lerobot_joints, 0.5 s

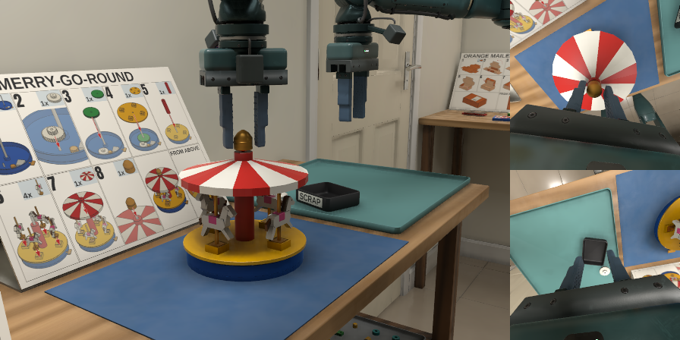R joints 87 51 -84 98 -91 95 -134, 479 -255 182, -1 0 -100, 0 100 0, 44. L joints 95 15 -96 80 96 -86 -154, 501 31 174, 0 0 -100, -62 -79 0, 34. Torso joints 403. Base. Camera 56 610 293, 58 -79 -22, -81 -59 -1
{"right_j1.pos": 87.3, "right_j2.pos": 51.0, "right_j3.pos": -83.9, "right_j4.pos": 97.7, "right_j5.pos": -90.9, "right_j6.pos": 94.8, "right_j7.pos": -133.5, "right_grip.pos": 40, "left_j1.pos": 95.2, "left_j2.pos": 15.2, "left_j3.pos": -96.4, "left_j4.pos": 80.0, "left_j5.pos": 95.7, "left_j6.pos": -86.0, "left_j7.pos": -153.9, "left_grip.pos": 31, "t1.pos": 403.2, "forward.pos": 0.0, "left.pos": 0.0, "turn_left.pos": 0.0}

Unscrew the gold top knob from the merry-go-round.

{"right_j1.pos": 87.2, "right_j2.pos": 51.1, "right_j3.pos": -83.9, "right_j4.pos": 97.7, "right_j5.pos": -90.9, "right_j6.pos": 94.7, "right_j7.pos": -133.5, "right_grip.pos": 40, "left_j1.pos": 95.2, "left_j2.pos": 15.2, "left_j3.pos": -96.4, "left_j4.pos": 80.2, "left_j5.pos": 95.6, "left_j6.pos": -86.0, "left_j7.pos": -153.7, "left_grip.pos": 0, "t1.pos": 403.2, "forward.pos": -0.2, "left.pos": -0.2, "turn_left.pos": 0.0}
